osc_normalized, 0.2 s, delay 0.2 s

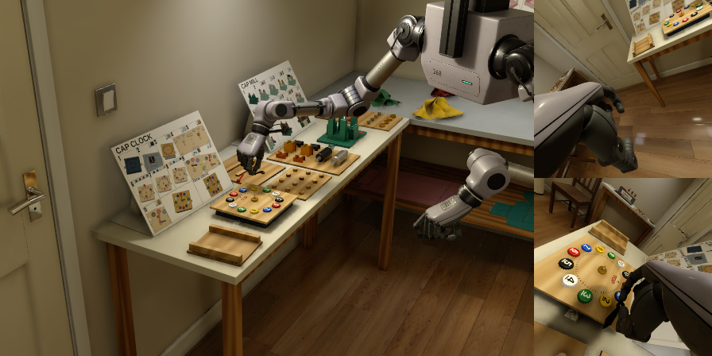R 523 -438 84, 4 2 -100, 90 44 5, 1, tips 13 34 109, 22 55 110, 5 45 64, -12 42 57, -28 40 52. L 420 330 173, 0 0 -100, -87 50 0, 28, tips 16 -17 109, 24 -76 110, 5 -43 74, -11 -40 65, -27 -38 59. Base. Camera 1546 1363 1037, -47 -78 -42, -86 51 0

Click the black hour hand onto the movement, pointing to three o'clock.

[0.133, 0.240, -0.066, -0.009, -0.007, 0.386, 0.99, 0.000, 0.000, 0.000, 0.000, 0.000, 0.000, 0.000, 0.000, 0.000, 0.000, 0.000, 0.000, 0.000, 0.000, 0.000, 0.000, 0.000, 0.000, 0.000, 0.000, 0.000, 0.43, 0.000, 0.000, 0.000, 0.000, 0.000, 0.000, 0.000, 0.000, 0.000, 0.000, 0.000, 0.000, 0.000, 0.000, 0.000, 0.000, 0.000, 0.000]
